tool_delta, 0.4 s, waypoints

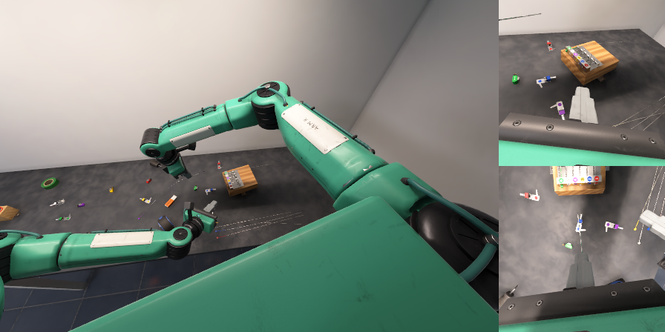R -253 564 398, 19 98 10, 49 0 -87, 0. L -145 635 301, 31 47 83, 93 0 -36, 0. Base. Head -22 51. Camera 749, 0 78 62, 100 0 0

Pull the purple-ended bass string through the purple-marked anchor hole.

R542498581499494505500 L500500500500500500500 B500500500 E502499
